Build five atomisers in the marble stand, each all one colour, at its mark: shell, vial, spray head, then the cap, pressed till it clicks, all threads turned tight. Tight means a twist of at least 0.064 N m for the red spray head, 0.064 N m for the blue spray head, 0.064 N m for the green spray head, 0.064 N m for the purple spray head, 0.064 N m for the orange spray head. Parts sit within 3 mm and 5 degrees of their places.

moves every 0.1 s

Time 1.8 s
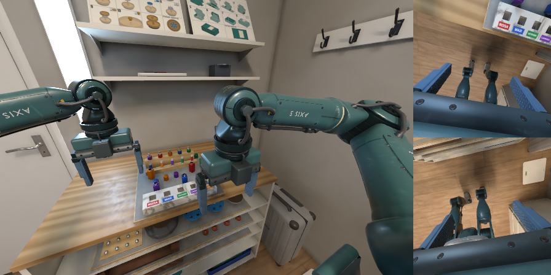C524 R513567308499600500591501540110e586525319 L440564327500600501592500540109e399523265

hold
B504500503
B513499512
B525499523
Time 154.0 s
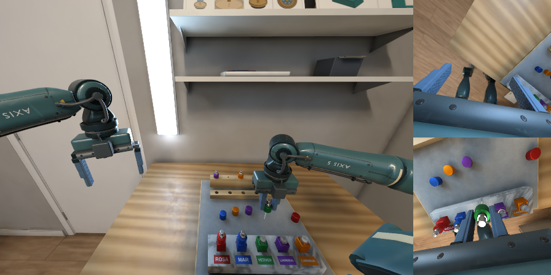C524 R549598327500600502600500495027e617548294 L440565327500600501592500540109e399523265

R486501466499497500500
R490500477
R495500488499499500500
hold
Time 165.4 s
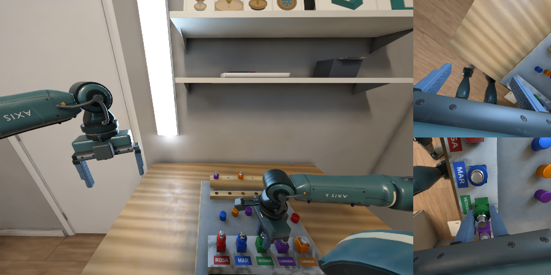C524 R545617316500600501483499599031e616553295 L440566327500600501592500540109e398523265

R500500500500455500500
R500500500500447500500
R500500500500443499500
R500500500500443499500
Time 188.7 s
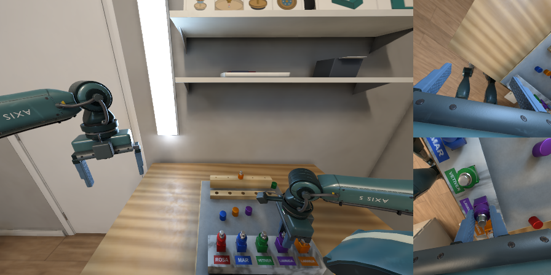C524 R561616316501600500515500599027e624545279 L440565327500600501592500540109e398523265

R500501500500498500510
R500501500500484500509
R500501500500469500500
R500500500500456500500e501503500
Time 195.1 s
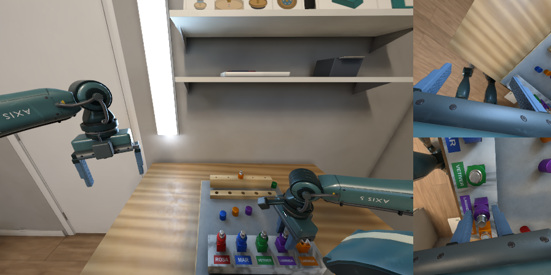C524 R561616316500600501483499599036e624545279 L440565327500600501592500540109e399523265

R500500500500448499500
R500500500500445500500
R500500500500444500500
R500500499500443500500e500502500
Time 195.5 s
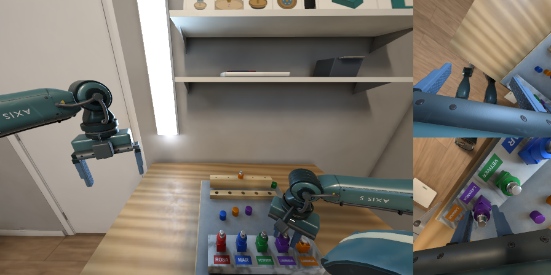C524 R561616316501600501415500552036e624544279 L440565327500600501592500540109e399523265

R500500500500444500500
R500500500500444500500
R500501500500444499500
R500500500500444500500
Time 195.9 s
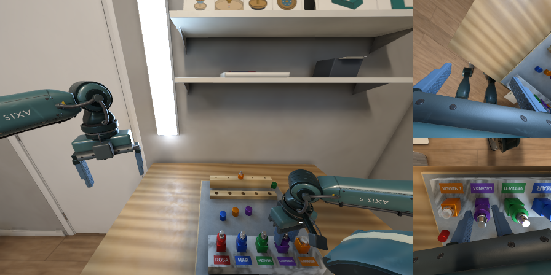C524 R561617316501600501405501470036e624545279 L440565327500600501592500540109e398523265

R500500500499444500500
R500500500500444500500e500502500
R500500500500444500500
R500500500500444500500
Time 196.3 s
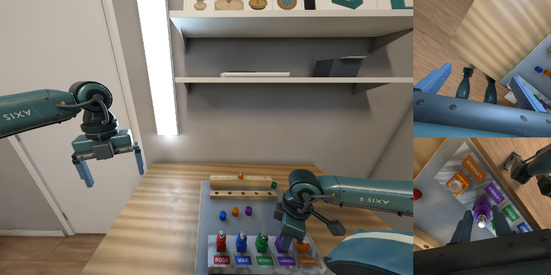C524 R561617316500600501461501408036e624545279 L440565327500600501592500540109e398523265

R500500500500444500500
R500500500500444500500
R501500499500443499500
R500500500500444499500
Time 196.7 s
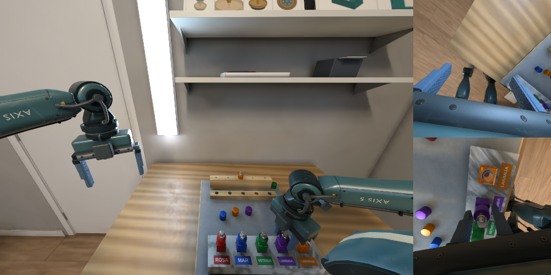C524 R561617316501600501545501411036e624544279 L440565327500600501592500540109e398523265

R500500500500444500500e500503500
R500500500499444500500
R500499500500444500500
R500500500500444500500
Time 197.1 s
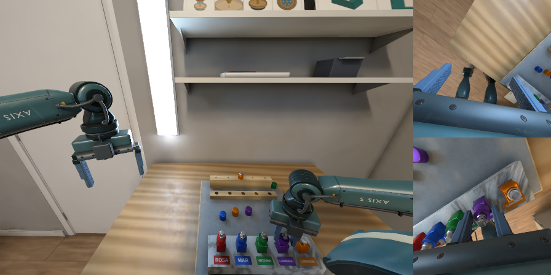C524 R561617316500600501597500476036e624545279 L440565327500600501592500540109e398523265

R500500500500444500500
R500500500500444499500
R500500500500448499500
R500500500500468500500
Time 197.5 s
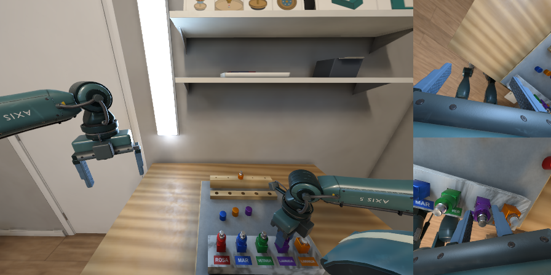C524 R561617316501600501586499552036e624544279 L440565327500600501592500540109e398523265

R500500500500489500500
hold
hold
R500500500500516500485
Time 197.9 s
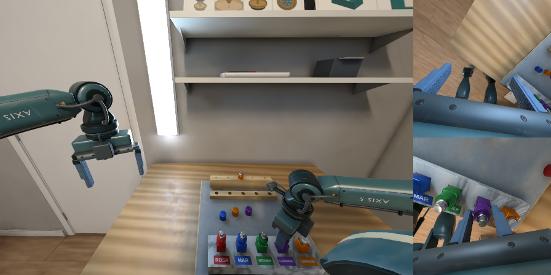C524 R561617316501600501583499555036e624544279 L440565327500600501592500540109e398523265

R500500500500533500500
R500500500500544500500e501503500
R500500500500552501500
R501500501500555501500
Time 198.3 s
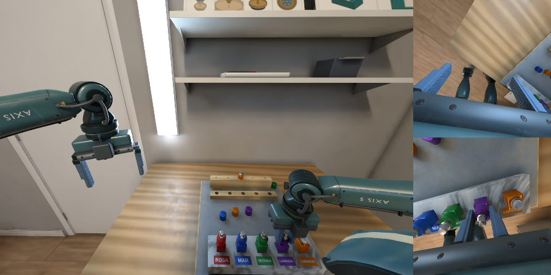C524 R561617316500600501599500484027e624545279 L440565327500600501592500540109e398523265

R501500501500556500500
R500500500500557500500
R500500500500556500500
R500500500500556500500
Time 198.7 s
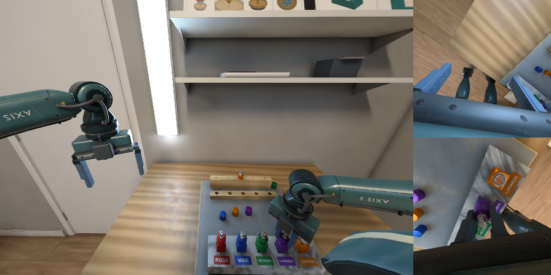C524 R561617316500600500552500415027e624545279 L440565327500600501592500540109e398523265

R500500500500556500500e501505500
R500500500501556500500
R500500500501556500500
R500500500500556500500
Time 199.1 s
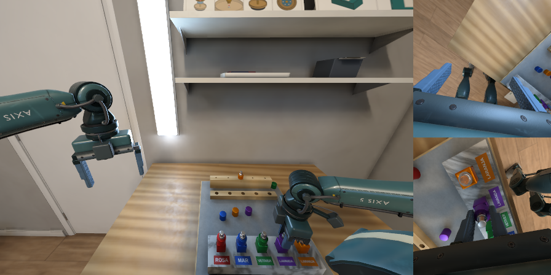C524 R561617316500600501469501405027e624546279 L440566327500600501592500540109e398523265

R500500500500556500500
R501500500500557500500
R501500500500557500500
R501500500500556500500
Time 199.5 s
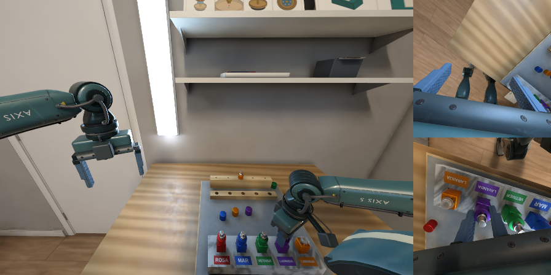C524 R561617316500600501408500462027e624545279 L440566327500600501592500540109e398523265

R500500500500556500500
R500500500500556500500
R500500500500556500500
R500500500500556500500e500504501
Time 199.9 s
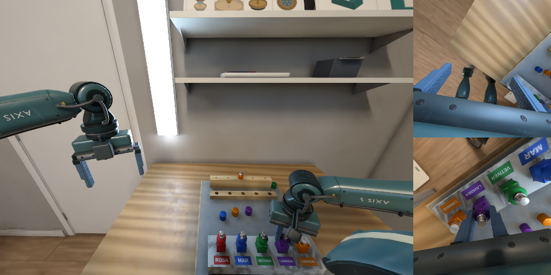C524 R561617316500600501406500535027e624545279 L440566327500600501592500540109e398523265

R501500500500556500500
R501500500500556500500
R500500500500556500500
R500500500500556500500
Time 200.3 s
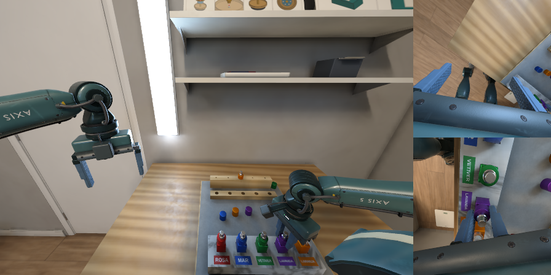C524 R561617316500600501476499597027e624546279 L440565327500600501592500540109e398523265

R500500500500552500500
R500500500500532500500
R500500500500511500500
hold
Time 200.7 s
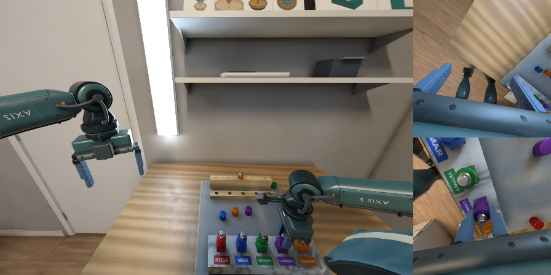C524 R561617316500600501515499599027e624545279 L440565327500600501592500540109e398523265

hold
R501500500500484500510
R500500500500467499509
R500500500500456499500
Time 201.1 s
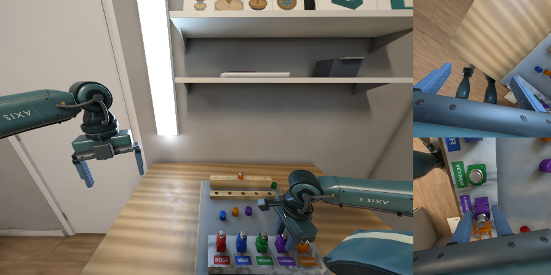C524 R561617316501600501482499598036e624545279 L440565327500600501592500540109e398523265

R500500500500448500500e500503500
R500500500500444500500
R500500500500444500500
R500500500499444500500
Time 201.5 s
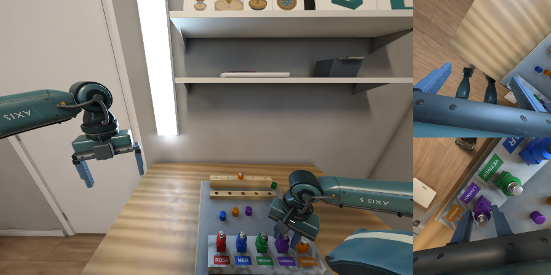C524 R561617316500600501415500552036e624546279 L440566327500600501592500540109e398523265

R500500500500444500500
R500500500500444500500
R500500500500444499500
R500500500500443500500
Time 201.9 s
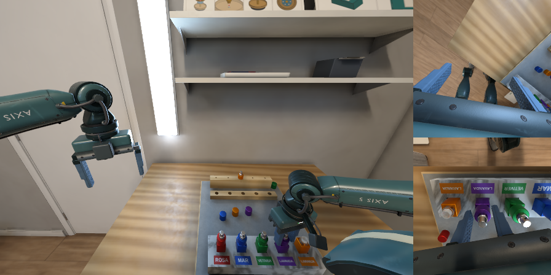C524 R561617316501600501405501469036e624545279 L440566327500600501592500540109e398523265

R500500500500444500500e501502499
R500500500500444500500
R500500500500444500500
R500500500500444500500
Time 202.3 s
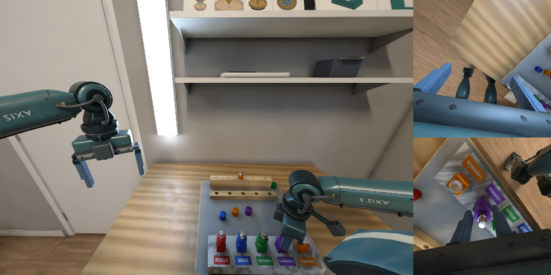C524 R561617316500600501462501408036e624545279 L440566327500600501592500540109e398523265

R500500500500443500500
R500500500500444500500
R500500500500445499500
R500500500500444499500e500502501
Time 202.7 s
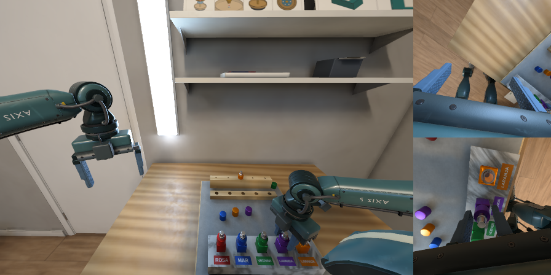C524 R561617316501600501545501411036e624545279 L440566327500600501592500540109e398523265

R500500500500444500500
R500500500499443500500
R500500500499444500500
R500500500500444500500
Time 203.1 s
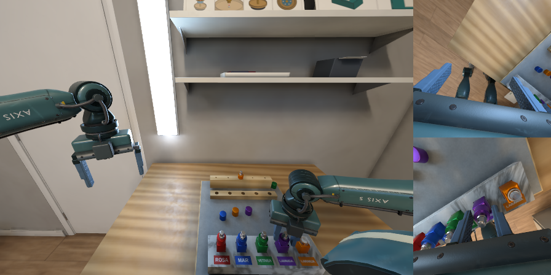C524 R561617316500600500597500476036e624545279 L440565327500600501592500540109e398523265

R500500500500444500500
R500500500500443500500e501504500
R500500500500448500500
R500500500500468500500
